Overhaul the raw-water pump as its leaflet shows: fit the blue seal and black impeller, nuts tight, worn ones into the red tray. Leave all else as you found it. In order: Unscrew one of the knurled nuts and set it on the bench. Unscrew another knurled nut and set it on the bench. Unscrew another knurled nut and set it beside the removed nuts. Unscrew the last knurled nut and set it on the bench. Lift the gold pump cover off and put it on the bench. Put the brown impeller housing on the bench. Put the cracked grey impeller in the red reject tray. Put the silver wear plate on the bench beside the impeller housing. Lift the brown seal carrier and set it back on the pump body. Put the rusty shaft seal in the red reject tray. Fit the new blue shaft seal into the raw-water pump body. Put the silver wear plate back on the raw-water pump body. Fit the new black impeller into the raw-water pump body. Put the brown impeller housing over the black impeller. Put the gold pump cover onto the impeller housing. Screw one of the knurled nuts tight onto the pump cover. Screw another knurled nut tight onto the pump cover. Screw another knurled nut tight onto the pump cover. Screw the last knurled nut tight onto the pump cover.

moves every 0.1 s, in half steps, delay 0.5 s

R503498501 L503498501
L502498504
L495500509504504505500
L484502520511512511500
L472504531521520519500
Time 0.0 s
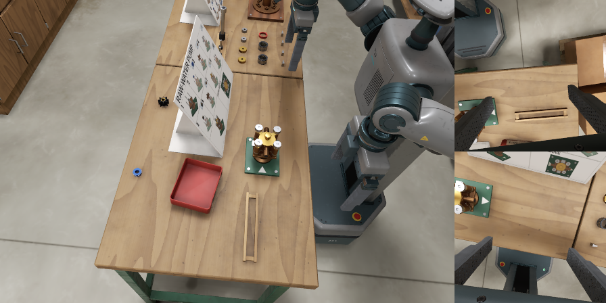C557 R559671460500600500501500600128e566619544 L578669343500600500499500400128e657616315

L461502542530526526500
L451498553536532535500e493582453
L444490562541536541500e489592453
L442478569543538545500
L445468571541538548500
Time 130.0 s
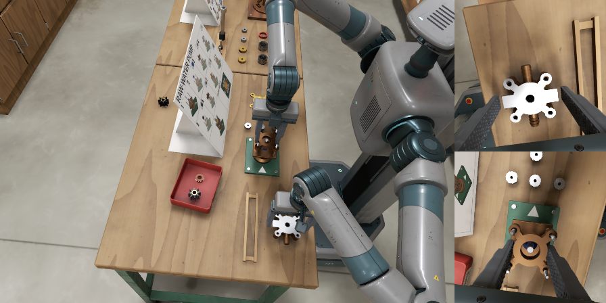C557 R543715402500600500600500493056e549626484 L558732338500600500400500507104e608675270

hold
L501498502500500500460
L501498502500500500460
L501498502500500500460
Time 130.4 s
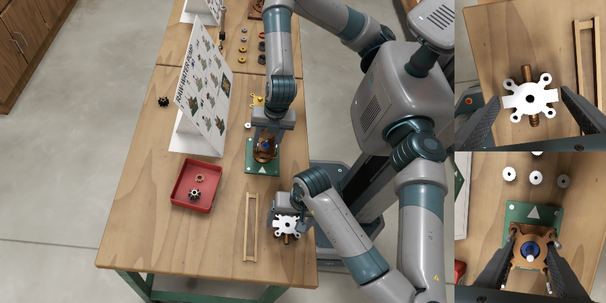C557 R543721402500600500600500493056e548628484 L559732338500600500400500507104e608674270

L501498502500500500490
L501498502500500500490
L503498503500500500490
hold
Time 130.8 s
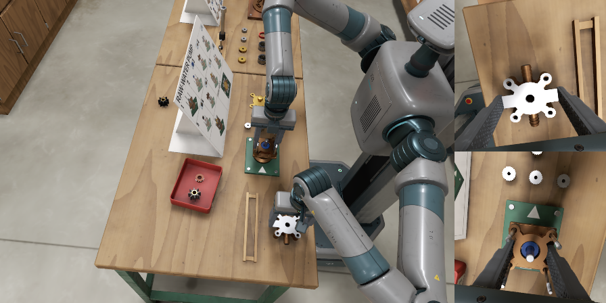C557 R543721402500600500600500493056e547628484 L558732338500600500400500507091e608674270

hold
hold
L501498502
hold
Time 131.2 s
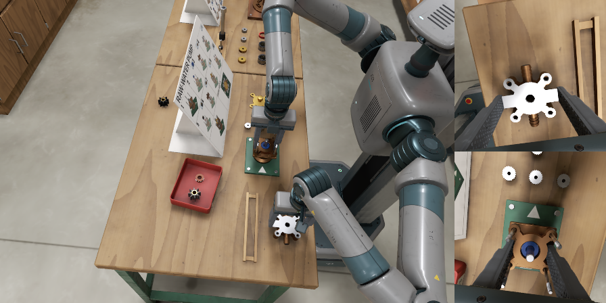C557 R543721402500600500600500493056e547628484 L558732338500600500400500507091e608674270

hold
R502504504500500500511
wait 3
R503484501 L503484501
R503460501 L503458503
R503434501 L500426511
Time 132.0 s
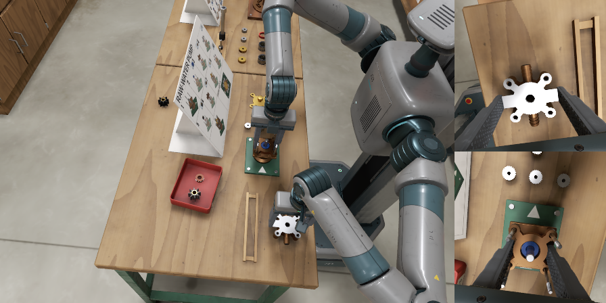C557 R543722402500600500600500493067e547628484 L558732338500600500400500507091e607674270

R503414503 L499398524e467462514
R502404506 L493386542e445450525
R502398506 L489384561
R501396519e528456521 L484394580
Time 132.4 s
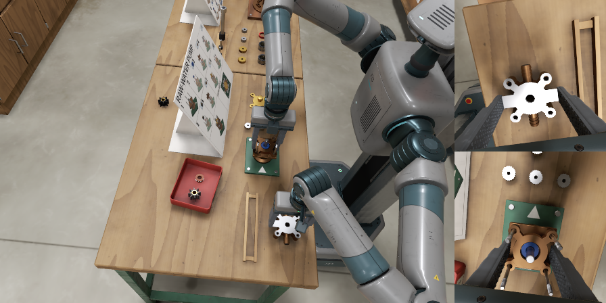C557 R543721402500600500600500493067e548627484 L558731338500600500400500507091e607674270

R504394542e530454542 L482404596
R507410573e528460568 L481414605
R512436601e525474596 L481418610
R512468623e520490615 L479426615
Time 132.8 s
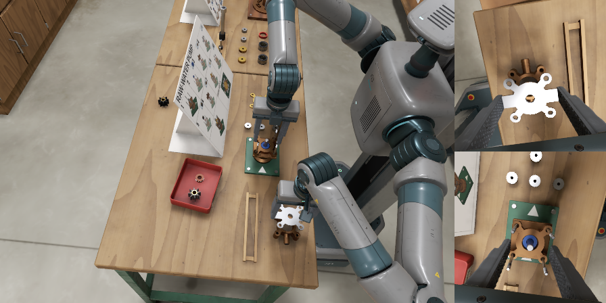C557 R543705403500600500600500493067e551621486 L557713343500600500400500507091e600666273

R512490634e519502624 L476438620
R513506635e520512626 L474452626
R513514635e522518627 L474468630
R513520635e526526626 L474486630
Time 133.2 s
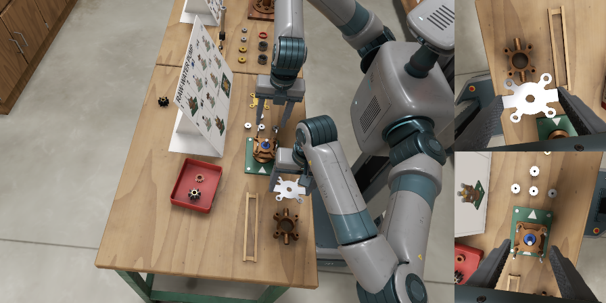C557 R544690412500600500600500493067e556614497 L553698359500600500400500507091e583655285

R512526634e530532624 L474506630
R514530633e535536622 L479534615
R513530631e539542620 L483566594
R512528623e542542611 L489580563
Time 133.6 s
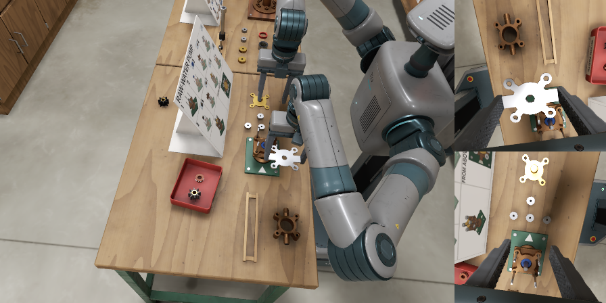C557 R545689432499600499600500493067e560615518 L549690377501600500400501507091e568645301

R511524604e539540594 L494578533
R509516574e529530566 L499558513
R506508541e515518535 L503532501
Re504508514
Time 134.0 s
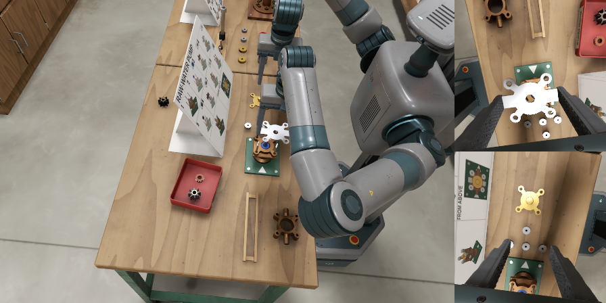C557 R546694457499600499600500493067e566620539 L544693399501600499400501507091e556643317

hold
hold
hold
hold
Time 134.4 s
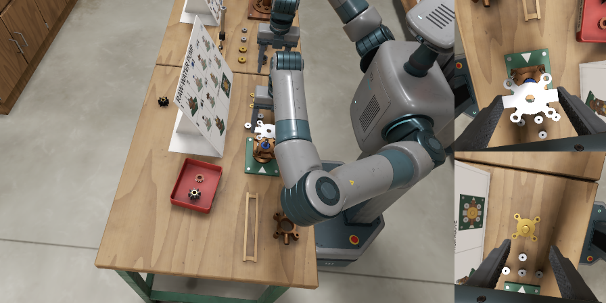C557 R547698470500600499600500493067e572625552 L543704404500600500400500507091e552648320

R503498501 L502498499
hold
L501500497
hold
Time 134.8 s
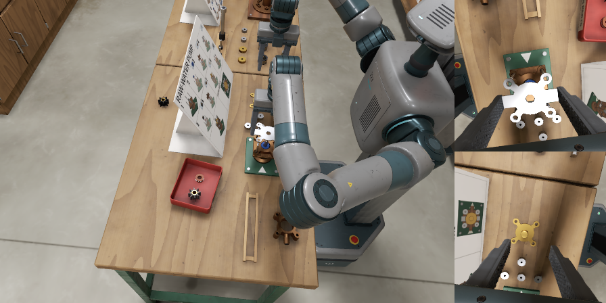C557 R547698472500600500600500493067e572625553 L543705403500600500400500507091e552649320

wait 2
L504498498
L506498498
L506500498
L504504498
L502510499
L502516499
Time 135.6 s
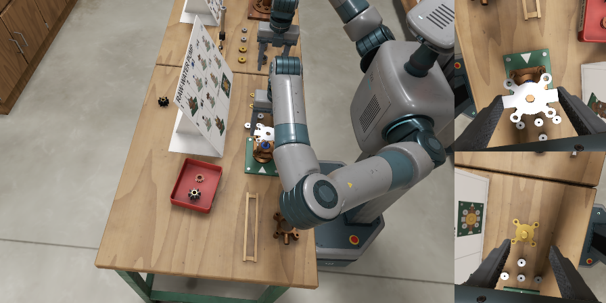C557 R547698472500600500600500493067e572625553 L543705403500600500400500507091e552649320

L502532499
L502546499
L502558499
L502560499501502502500
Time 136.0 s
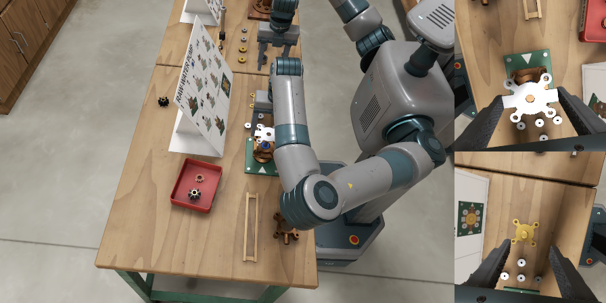C557 R547698472500600500600500493067e572625553 L543706403500600500400500507091e552650319

L503550501
L503532501
L503514501500500500500
hold
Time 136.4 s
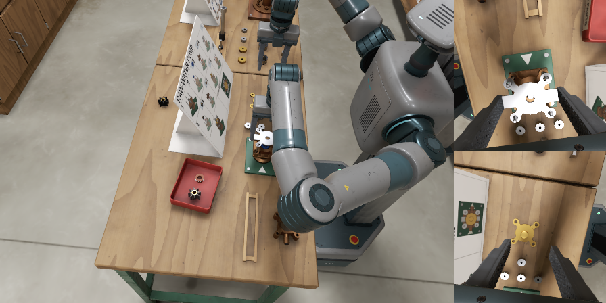C557 R547698472500600500600500493067e572625553 L543713403500600500400500507091e551654319

hold
L502504499500500500511
hold
hold
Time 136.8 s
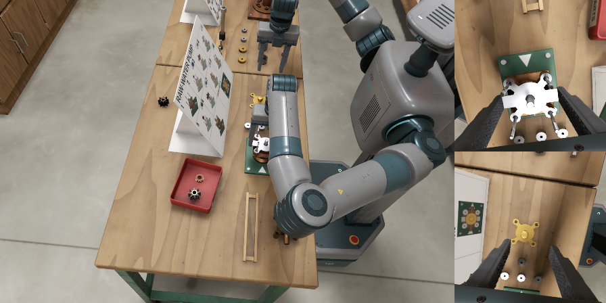C557 R547698472500600500600500493067e572625553 L543720403500600500400500507091e550658318

hold
L502484499
L502460499
L502434499e510456502
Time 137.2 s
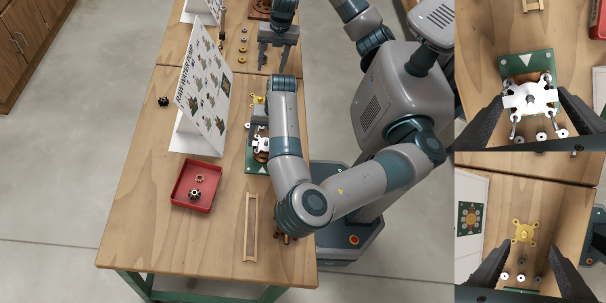C557 R547698472500600500600500493067e572625553 L543720403500600500400500507102e550659318

L504416500
L504404498
L504398494
L503396477
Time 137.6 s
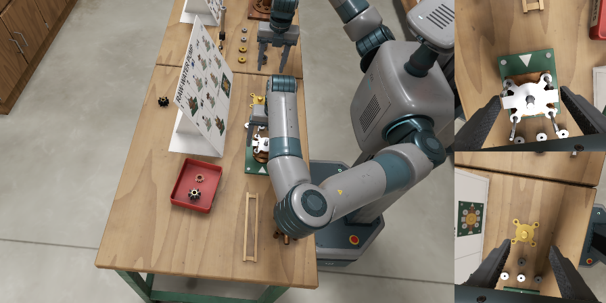C557 R547698472500600500600500493067e572625553 L543718402500600500400500507102e550658318

L503400451
L504418420
L505446392e563490417
L506472374e580494402
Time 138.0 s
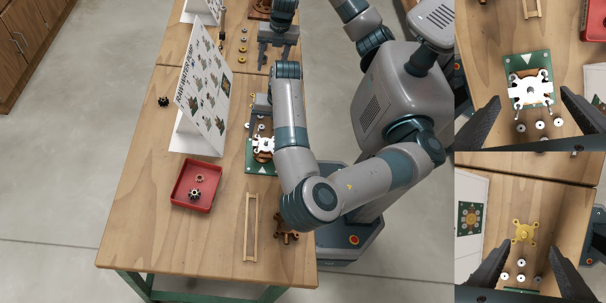C557 R547698472500600500600500493067e572625553 L543704402500600500400500507102e553648319

L508492367e587506397
L507504365e585524402
L506512368
L506520368
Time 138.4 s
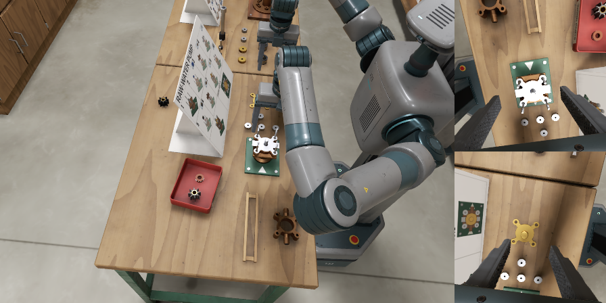C557 R547698472500600500600500493067e572625553 L544689391500600501400500507102e560643311

L504526368
L506528370
L505530370
L507528380e581542445
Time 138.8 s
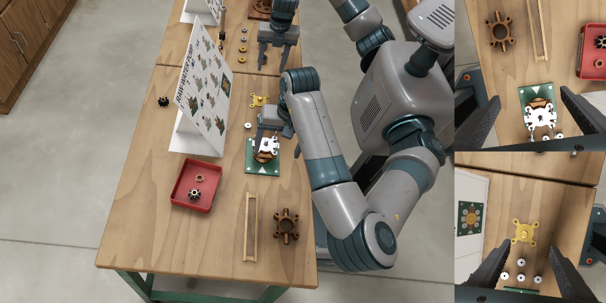C557 R548698472500600500600500493067e572625553 L545689369500600501400500508102e575646293

L505524398
L504518427
L503510460
hold
